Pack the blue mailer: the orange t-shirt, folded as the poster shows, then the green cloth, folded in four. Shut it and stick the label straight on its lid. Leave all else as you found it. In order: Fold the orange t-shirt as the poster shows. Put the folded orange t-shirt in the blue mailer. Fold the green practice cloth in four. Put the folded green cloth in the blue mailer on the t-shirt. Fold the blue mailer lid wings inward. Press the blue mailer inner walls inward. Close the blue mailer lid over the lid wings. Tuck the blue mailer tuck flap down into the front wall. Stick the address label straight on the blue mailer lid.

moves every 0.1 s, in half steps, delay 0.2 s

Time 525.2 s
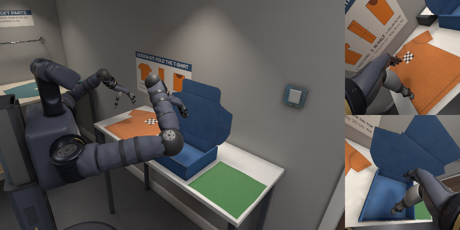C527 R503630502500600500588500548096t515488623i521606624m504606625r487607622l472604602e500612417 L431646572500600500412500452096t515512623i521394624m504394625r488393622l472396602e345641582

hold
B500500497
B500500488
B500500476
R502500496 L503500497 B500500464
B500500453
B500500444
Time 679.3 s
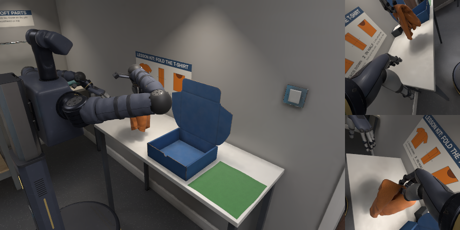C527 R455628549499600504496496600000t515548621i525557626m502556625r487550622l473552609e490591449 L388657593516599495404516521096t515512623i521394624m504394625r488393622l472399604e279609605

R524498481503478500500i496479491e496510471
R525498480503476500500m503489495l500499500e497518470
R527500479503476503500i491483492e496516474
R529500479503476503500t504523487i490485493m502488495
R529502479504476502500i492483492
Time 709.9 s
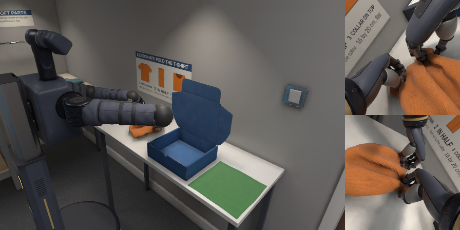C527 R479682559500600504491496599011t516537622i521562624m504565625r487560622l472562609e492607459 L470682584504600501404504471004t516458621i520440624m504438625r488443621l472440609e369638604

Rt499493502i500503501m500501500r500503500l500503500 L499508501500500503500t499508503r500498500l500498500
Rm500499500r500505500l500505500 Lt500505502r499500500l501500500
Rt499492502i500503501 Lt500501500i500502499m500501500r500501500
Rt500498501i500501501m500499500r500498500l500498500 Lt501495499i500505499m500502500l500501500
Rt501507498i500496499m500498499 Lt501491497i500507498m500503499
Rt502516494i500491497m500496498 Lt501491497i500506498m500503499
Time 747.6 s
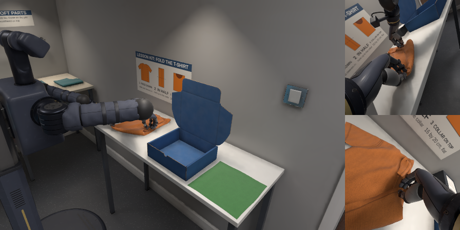C527 R466680564500600500568500573000t516546620i521559624m504562624r487562622l473563609e471606471 L408678568531595500405531500000t518453621i523441625m504445624r488446621l472444609e296633599

Rt501500501i500497500m500501501
Rt502515494i500491497m500497499l500497500
Rt502518492i499490496m500495498r500498500l500498500
Rt502517492i499490496m501494498l500498500
Rt503519490i499488495m501495498
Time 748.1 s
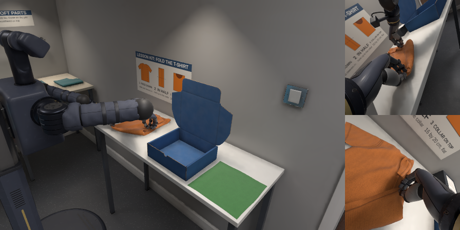C527 R466680564500600500568500573000t515547620i521557624m504559623r487559622l472561609e471606471 L408678568531595500405531500000t518453621i523441625m504445624r488446621l472444609e296633599

Ri500487495r500499500
Rt504518490i500486495m500495499r500498500l500499500
hold
Rt504518491i499487495l500498500
Rt504519490i498486494m500494498r500498500l500498500
Rl500498500
Ri498485494m500493498
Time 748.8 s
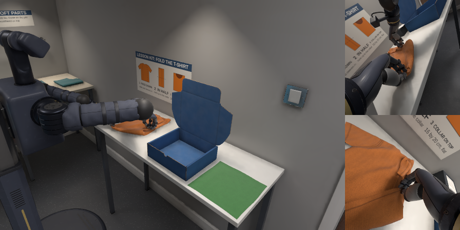C527 R466680564500600500568500573000t515551619i522556624m504558624r487556622l472558609e471606471 L408678568531595500405531500000t518453621i523441625m504445624r488446621l472444609e296633599

Rm501493497l500499500
Rt505519489i500484493r500499500
Rm501493497l500499500
hold
R499498499
R499492499
R499484499501498499500 L499500499
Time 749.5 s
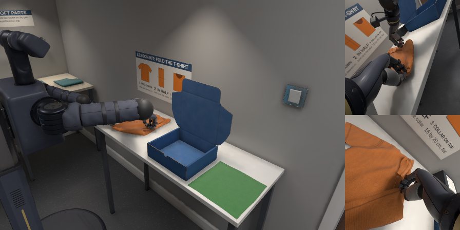C527 R466680564500600500568500573000t515551619i522556624m505557624r487554622l472556609e471606471 L409678568531595500405531500000t518453621i523441625m504445624r488446621l472444609e296633599

R497480497503498497500 L499500499501498499500
R497478494504498496500 L499500499
R495474491504498496500 L499500496499500499500
R491472490504498496500 L499500496499500499500
R489472485504498496500 L499500499500498497500
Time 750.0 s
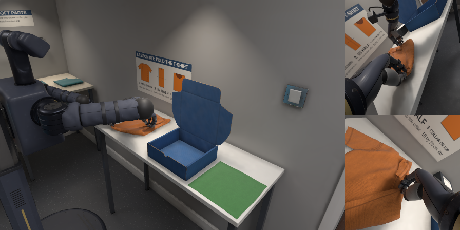C527 R466675563503600503567496574000t515551619i522556624m505557624r487554622l472556609e472604468 L408678568531595501405531499000t518453621i523441625m504445624r488446621l472444609e296634599

R485472481504496496500e505484479 L499500499
R481472476506496497500e505484476 L499500499500498500500
R481474474507498496500e506486473 L497500497500498500500
R479478468506496495500 L499500496
R476480465506496495500 L499500496500498497500
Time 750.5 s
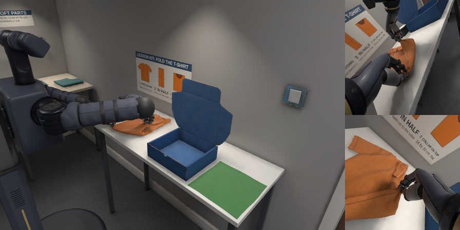C527 R462667558506599508564490576000t515551619i522556624m505557624r487554622l472556609e473600462 L408678567532595501405532498000t518453621i523441625m504445624r488446621l472444609e295635598

R472484463506496495500
R469488460504496496500 L497500497501498499500
R470494457506496497500
R470498457507496496500e503500470 L499502499499498499500
R470504457506496495500e501502477 L499502496499498499500
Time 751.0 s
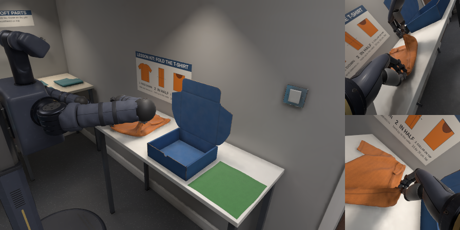C527 R455662548511598514561482577000t515551619i522556624m505557624r487554622l472556609e475600452 L408678567534594502406534496000t518453621i523441625m504445624r488446621l472444609e295636597

R471510459506496495500 L497500497501498499500
R472516460504498496500 L499500499501498499500
R473518465504496496500 L500500497499498499500
R476522468506496495500 L499500496499498499500
R479524471507496496500
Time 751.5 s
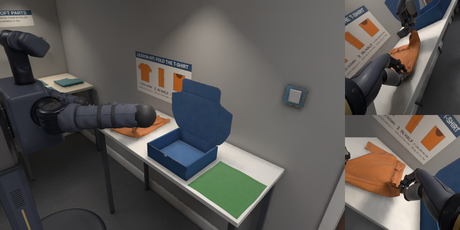C527 R447665537515597521557475578000t515551619i522556624m505557624r487554622l472556609e475604446 L407678566535594502407535494000t518453621i523441625m504445624r488446621l472444609e294638597

R483526475506496497500 L499500499501498499500
R485526481504498496500e499522496 L499500499
R488528484504498496500e499518499 L497500497
R489528488504496496500 L499500499499498499500
R493526493504498496500 L499500499
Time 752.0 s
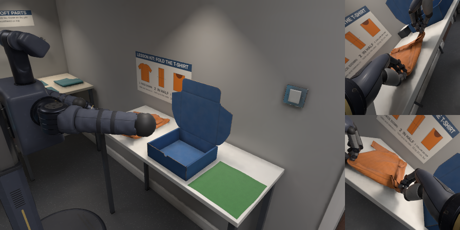C527 R442671530518595527554468578000t515551619i522556624m505557624r487554622l472556609e475610443 L407678565536593503407536493000t518453621i523441625m504445624r488446621l472444609e293639596

R496524493504498496500 L500500497
R497520494 L499500499501500499500
R499518499501498499500
R499510499501498499500
hold
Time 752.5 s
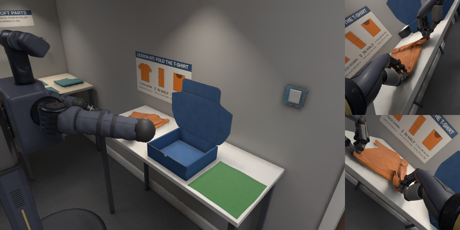C527 R441678528520593530551464578000t515551619i522556624m504557624r487554622l472556609e475616442 L407678565537593503408537492000t518453621i523441625m504445624r488446621l472444609e293639595

R500500500
hold
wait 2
R501494499500498500500 L500498500
R504490496500496500500 L500494500
R506488495500494500500 L499490499
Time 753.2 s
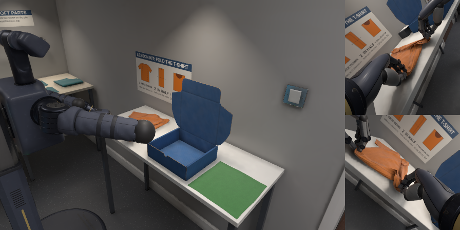C527 R440678528520593531549463579000t515551619i522556624m504557624r487554622l472556609e475616441 L407678565537593503408537492000t518453621i523441625m504445624r488446621l472444609e293639595

R505488493501492501500 L499490499
R506486492500490500500 L497490500
R508484490500490500500 L497490500
R508486490500490500500 L499490499
R509486489500490500500 L499490499
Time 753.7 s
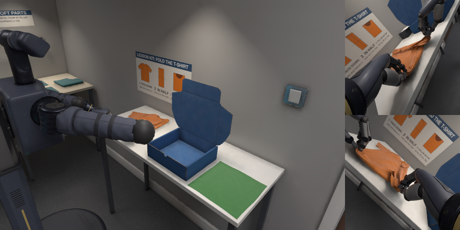C527 R442675526518593533543463582000t515551619i522556624m504557624r487554622l472556609e474612433 L406676565537593503408537492000t518453621i523441625m504445624r488446621l472444609e293638596

R508488488500488500500e495478464 L497492500
R508490488500488500500 L496494498
R509492489500488500500 L496494498500498500500e498492504
R511496488501486501500 L496494498
R512498484503486500500 L496496498500500497500
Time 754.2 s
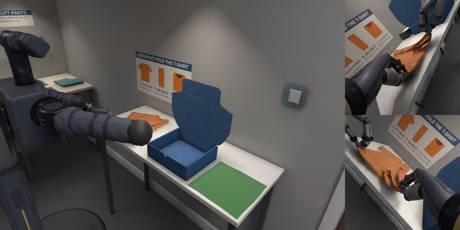C527 R444672523514593534534463586000t515551619i522556624m504557624r487554622l472556609e473607423 L406674564537593503408537492000t518453621i523441625m504445624r488446621l472444609e292637597

R512500481503488500500 L496498496
R512500481503488500500e480506448 L495498494500500497500
R514502482501488499500e480508454 L493498495500500497500
R514502482501488499500 L494500497500500497500
R509502483503488500500 L496502496500500497500
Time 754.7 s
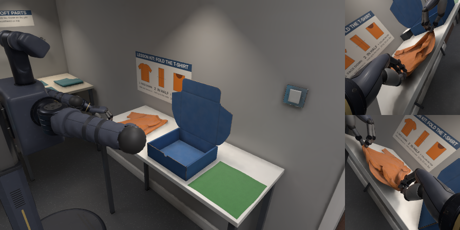C527 R448672518510592538523461589000t515551619i522556624m504557624r487554622l472556609e468607410 L404673563539592504409540492000t518453621i523441625m504445624r488446621l472444609e290637596

R506502486503488500500 L495504494500500497500
R503504489503490500500 L493506495500500494500
R500508492504492499500 L493512495500500494500
R499514493507494499500 L495516494500500494500
R497520494507496499500 L496516496
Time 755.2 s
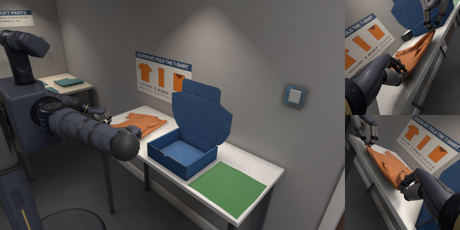C527 R449673515506591541513458590000t515551619i522556624m504557624r487554622l472556609e464607403 L403674562543590504410543492000t518453621i523441625m504445624r488446621l472444609e288638594

R496522493506498500500 L496516496502500496500
R496522493504498499500 L496516496502500496500
R496518496504498499500 L497514497500500497500
R499510499 L499508499
hold
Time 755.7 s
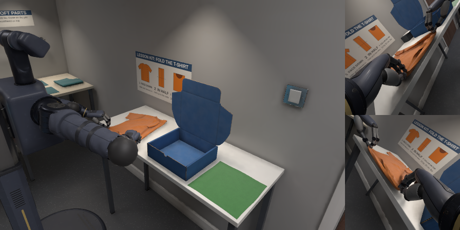C527 R448678514506588546510453588000t515551619i522556624m504557624r487554622l472556609e463611401 L402679561546588504412547492000t518453621i523441625m504445624r488446621l472444609e285642592

R500500500
hold
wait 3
R500500503493502501500t503513494i498488496m500495498
R500500503489506502500t503510495i498490496m500496498
R499500501486506502500t502504499i499493498m500497499r500501500l500501500
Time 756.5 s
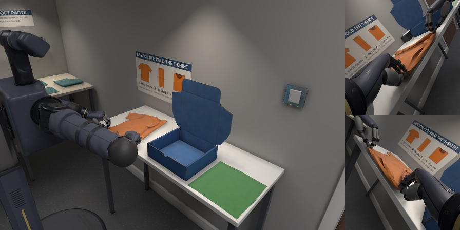C527 R448679514506589545511455589000t515551619i522556624m504557624r487554622l472556609e464611402 L402679561546588504412547492000t518453621i523441625m504445624r488446621l472444609e285642592

R500502500484506501500t501492503i500499500m500501500r500505500l500505500
R501502501484506501500t501484505i500504501m500503501r500507500l500506500
R501502501484506503500t501482505i499505501m500504501r500506500l500506500
R499502501483506505500t501482503i499507500m500505501r500506500l500506500e512490522
R500504500480506505500t500493501i500503500m500502500r500503500l500503500
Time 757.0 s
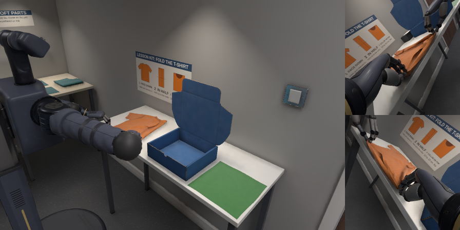C527 R448680514506595531518468593007t515538624i521559625m504560625r487560622l472561609e467608407 L402679561546588504412547492000t518453621i523441625m504445624r488446621l472444609e285642592

R500502500479506503500t500495500i500504500m500504500r500505500l500505500e511492530
R500502500479508503500t500499499r500503500
R497504497480508505500t500497499i500504500m500504500r500504500l500504500
R497502497483506505500
R496502496486506505500t500498500i500503500m500503500r500502500l500502500
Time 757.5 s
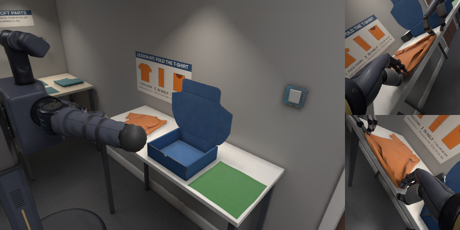C527 R448681513503599512525488596022t515528624i521565626m504565625r487566622l472568609e470605415 L402679561546588504412547492000t518453621i523441625m504445624r488446621l472444609e285642592

R493504493487504504500t500498500r500502500l500502500
R492506488487504504500m500502500
R491504487487506504500t500498500i500502500m500502500r500502500l501502500
R491504487487506504500
R489504485487504504500l500502500
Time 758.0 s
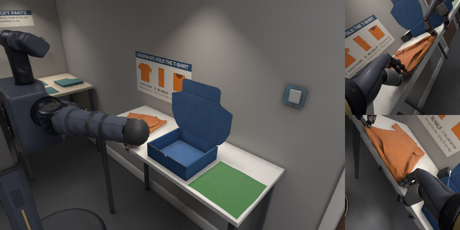C527 R446682510500600499530501595028t515525624i521568626m504568625r487569622l472571609e472602419 L402679561546588504412547492000t518453621i523441625m504445624r488446621l472444609e285642591

R488508484487502504500t500499500
R487512482488502505500t500499500i501500500m500501500r500501500
R490510482488500505500
R491508484490500504500t500499500i500501500m500504501r500501500l500501500e500508500
R491508487490500504500m500502500r500501500
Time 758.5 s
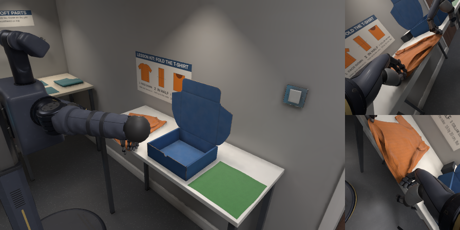C527 R443682505496599489532512594031t515524624i521570626m504569625r487570621l472572609e472601421 L402679561546588504412547492000t518453621i523441625m504445624r488446621l472444609e285642591

R493500490491498502500t500498500i500501500r500503500l500502500
R498490491494498503500i500501500m500501500
R497482494496496501500t500498500i500501500m500501500
R499476496496496501500
R502472496497496503500i500501500m500501500r500501500l500501500
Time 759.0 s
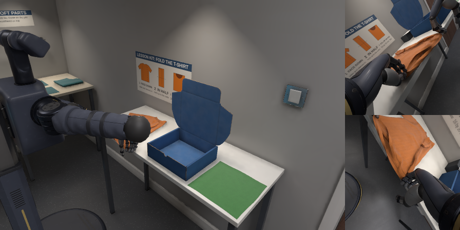C527 R441681502495598482530519593034t515522624i521572626m504572625r487573621l472574609e472601421 L402679561546588504412547492000t518453621i523441625m504445624r488446621l472444609e285642591

R506474500503492500500
R510474505506490497500t501499500m500501500
R515474511509488498500
R520474517510488499500t500499500i500501500l500501500
R527474521509488498500
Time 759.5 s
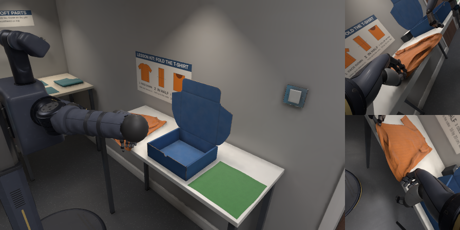C527 R443674503496599484522516596037t515521624i521573626m504573625r487573621l472575609e470598416 L402679561546588504412547492000t518453621i523441625m504445624r488446621l472444609e285642591

R527474521509490498500
R516484515504494499500
R505494506
hold
hold
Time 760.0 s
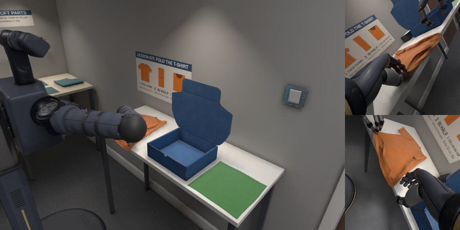C527 R449669507499599489515511598038t515521624i521573626m504573625r487573621l472576609e470597415 L402679561546588504412547492000t518453621i523441625m504445624r488446621l472444609e285642591

hold
L501500501500498506500t501479489i497518493m500505498
L501500501498494513500t501483492i497515495m500504499
L503502500496494514500t500489495i497512496m500502499r500499500l500499500
L503502500498494515500t498503500i498505498m500498500r500495500l500495500
L501502501498494515500t498512503i499500500m500495501r500493500l500494500
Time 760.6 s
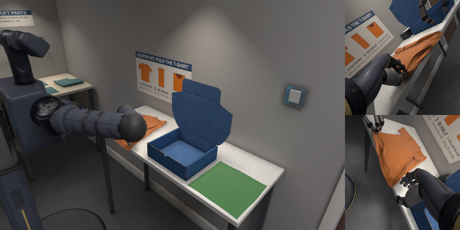C527 R449669507499599489516511598038t515521624i521573626m504573625r487573621l472576609e470597415 L402679561540592504409540489000t517454622i522441626m504445624r488446621l472444609e288641593

L500502500498494515500t498514503i499498500m500495502r500494500l500494500
L500502500498494518500t499515502i499494500m500494501r500494500l500494500
L500500500498494521500t500507501i500496500
L500502500498494521500t500505500i500496500m500496500r500495500l501495500
L499504499496492520500i500497500m500496500r500496500
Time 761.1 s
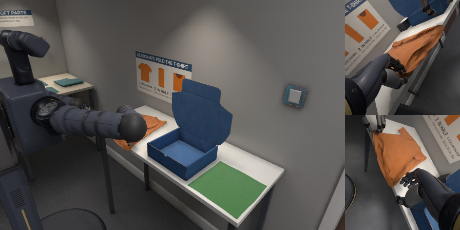C527 R449669507499599489516511598038t515521624i521573626m504573625r487573621l472576609e470597415 L402680561523597504404524482018t515470624i521437625m504438625r488437621l472435609e296641596

L497502497496492520500t500503500i500496500l500497500
L496502498496494517500i500497500m500497500r500497500l500497500
L492504497496496514500t500502500
L489504494496496514500t500502500i500498500m500498500r500498500l500498500
L488504492496494514500
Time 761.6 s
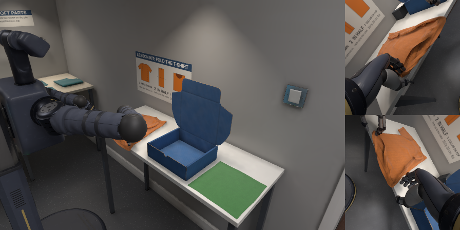C527 R449669507499599489516511598038t515521624i521573626m504573625r487573621l472576609e470597415 L400681561507600501403507476026t515473624i521433625m504433625r488432621l473430609e304641597

L486506491496494514500t500502500i500498500m500498500r500498500l500498500
L483508491496496514500r500499500
L482510489496496514500i500498500m501499500r500499500e513496505
L481512488496496514500m501499500
L478516488496498514500t501501500r500499500l500499500
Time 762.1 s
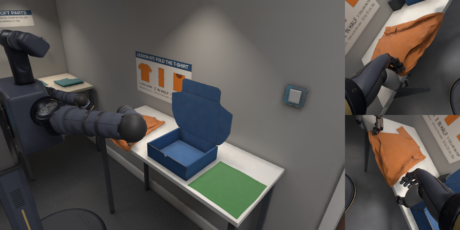C527 R449669507499599489516511598038t515521624i521573626m504573625r487573621l472576609e470597415 L396681558495600499404495471030t514475624i521430625m504430625r488430621l472428609e308640598

L478518488496500514500i501499501
L481514491495500513500t500502500i501497501m500496501r500499500l500499500
L486508494495500510500t500501500i500499501m499495502
L489502497497502508500t500502500i500499500m499494502r500497501l500498500
L490492498497504508500t500501500r500496501
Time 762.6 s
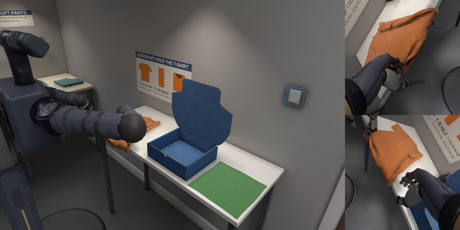C527 R449669507499599489516511598038t515521624i521573626m504573625r487573621l472576609e470597415 L391683555485599496406485471033t515477624i522428626m505430625r488430621l472427609e309640598

R500500500 L492482500t500502500m500496501
L494474500498502504500t500501500m500499500r500499500
L496472501500504503500t500501500i500499500m500501499l500499500
R499502501501498501500 L500472506500508500500m500502499
R498504504503496500500 L502472511500512494500t500501500r500499500l500499500
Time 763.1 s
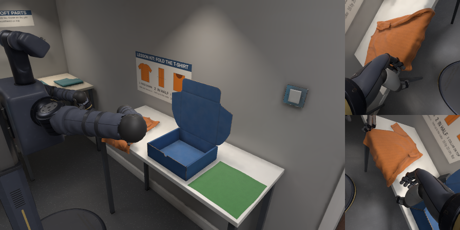C527 R449669507499599489516511598038t515521624i521573626m504573625r487573621l472576609e470597414 L388678555481598495405480474037t515478624i521428626m504426626r488427622l472425609e310638599

R498506504 L508472520502514493500
R498506504501496499500i500499500 L511472527502514493500t500501500i500499500l500499500
R497506506503494500500 L517472533499514493500m500499500
R497508506503494500500 L519472536499514493500t500501500l500499500
R497510506503494500500e503496506 L523474541502512493500
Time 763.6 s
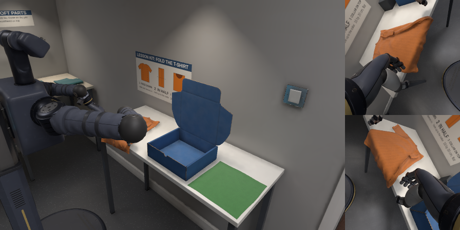C527 R448670509499600491512509599037t515521624i521573626m504573625r487573621l472576609e470598415 L391670561486599498402486487038t515479624i521427626m504427625r488426622l472424609e306632601

R498510507503494500500l500499500 L525478542502512493500t500501500r500499500l500499500
R498510507503494500500m500499500 L525482542500514492500
R498512504503494500500 L525486542500514492500
R500512506501494499500 L523488544500514494500
R500514506503494500500 L523492544500514494500
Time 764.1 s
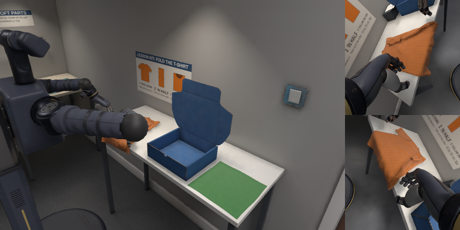C527 R448673510500600494506506600037t515521624i521572626m504573625r487573621l472575609e471598417 L398664573493600500400493499039t515480624i521426626m504426625r488425622l472423609e304628602

R498514507503496500500 L527494548499514493500
R498514504503498500500 L529494550499516493500
R498514504503498500500 L531494553500516494500
R500514503503498500500 L531494555499514496500
R501514504503498500500 L534496558499514496500
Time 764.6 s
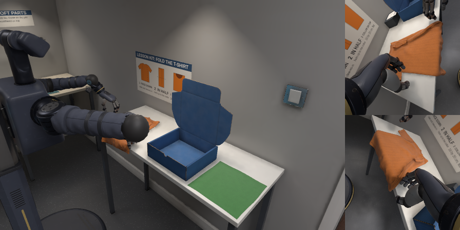C527 R447677512500600496502504600037t515521624i521572626m504572625r487573621l472575609e471599418 L406662586498600500401498514039t515480624i521426626m504426625r488425622l472423609e306627603

R500512503503498500500 L535498560500516494500
R500510503501498499500 L537498561499516493500
R500508503501498499500 L534498558500514494500
R500504503 L521498535502508496500e524494503
R500502500 L507500510
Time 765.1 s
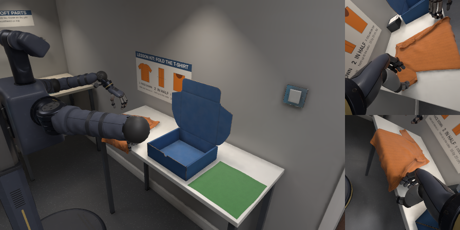C527 R447680513500600498500502600037t515521624i521572626m504572625r487573621l472575609e472601419 L416662603502600499404503528039t515480624i521426626m504426625r488425622l472423609e315628603

L499500501
hold
hold
hold
R501496499 L509500498t500502500i500498500m500499500r500499500l500499500
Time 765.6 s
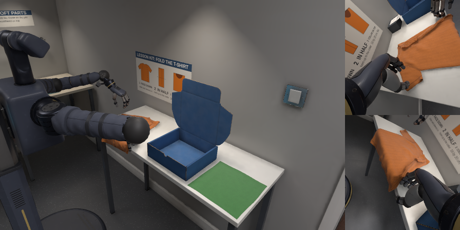C527 R447681513501600498500502600037t515521624i521572626m504572625r487573621l472575609e472601419 L417662604503600499404504529039t515480624i521426626m504426625r488425622l472423609e316627603

R503494497 L517502492t500503500i500497500m500497500r500497500l500497500
R503492497 L523502490500502500500
R503492497 L529504490t500503500i500497500m500496500r500497500l500497500
R504490496 L530506489501502501500t500503500i500497500r500498500l500498500
R504488496 L533508486501504501500t501503500i499497500m500497500r500497500l500497500
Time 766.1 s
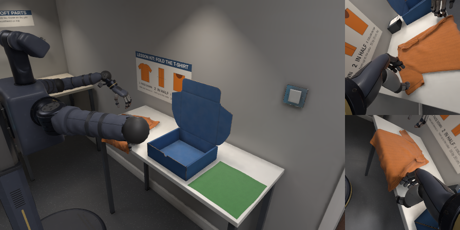C527 R448679513501600498500502600037t515521624i521572626m504572625r487573621l472575609e471601418 L422662602503600499405503530045t514483624i522423626m504423625r488422622l472420609e321627603

R503488494 L535508485t501504500i499497500m500497500r500497500l500497500
R504488496 L535510485500502500500i500497500m500497500r500497500l500497500
R506488495 L536512483500504500500t500504500i500496500m500496500r500496500l500496500
R506488495 L536514483501504501500t500503500
R506490495 L536514481501504501500t500504500i500496500m500497500r500496500l501497500
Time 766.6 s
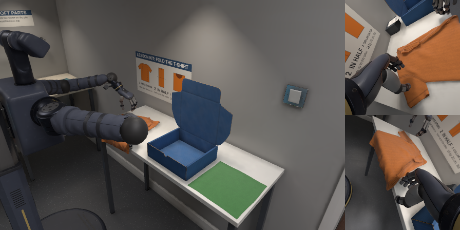C527 R449676511501600498500502600037t515521624i521572626m504572625r487573621l472575609e470600415 L432665598502600499406502533055t515488624i521418626m504418625r487418622l472415609e331629601

R507490496 L538514479500504500500t500504500i500497500m500497500r500497500l501497500
R507490496 L539516478500506500500i500497500m500497500r500497500
R509490498 L538518479501506501500t500503500i500497500m500497500r500497500l500498499
R510490499 L535520479501506501500
R510490499 L531522480500506500500t500503500i500497500m500497500r500497500l500498499
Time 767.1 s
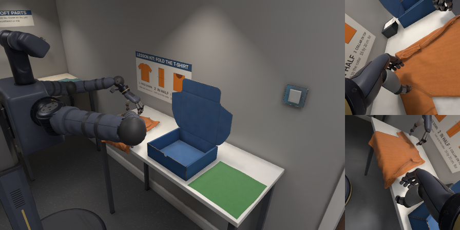C527 R451673510501600498500502600037t515521624i521572626m504572625r487573621l472575609e469599413 L442670593501600500407501538065t515493624i521414626m504413625r487413622l473411609e343630597

R511492501 L523524484500506500500
R511494501 L516524491501506501500
R510494502 L512524495
R510494502 L509524495e506504495
R508496500 L506524497
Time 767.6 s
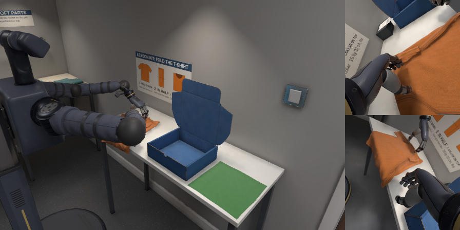C527 R455671510500600498500502600037t515521624i521572626m504572625r487573621l472575609e469598412 L448676589499600500409499542070t515496624i521411626m504411625r487410622l473413610e350632592

R506496500 L503520500l499496499
L500512500
L500504500
R500500500
hold
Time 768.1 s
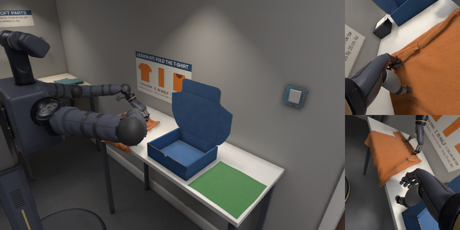C527 R456670511501600498500502600037t515521624i521572626m504572625r487573621l472575609e469598412 L449681589500600500409500542070t515496624i521411626m504411625r487410622l473409609e351633592

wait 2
L500502500
hold
L500502500
L500502500
L500502500
L504502502
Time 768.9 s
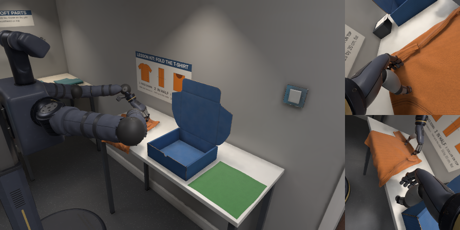C527 R456670511501600498500502600037t515521624i521572626m504572625r487573621l472575609e469598412 L449681589500600500409500542070t515496624i521411626m504411625r487410622l472409609e351634591

L507504505
L511502506
L512504508
L514504509500502500500
L515504511
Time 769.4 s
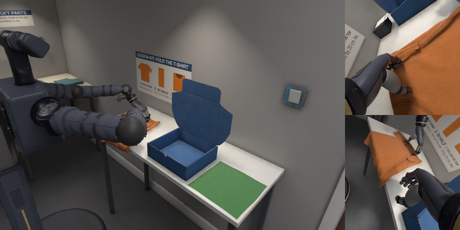C527 R456670510501600498500502600037t515521624i521572626m504572625r487573621l472575609e469598412 L451682590500600500409500542070t515496624i521411626m504411625r487410622l472409609e353633590

L516504512
L518504511
L518504511500502500500i500500499
L518504511
L519504512501502501500
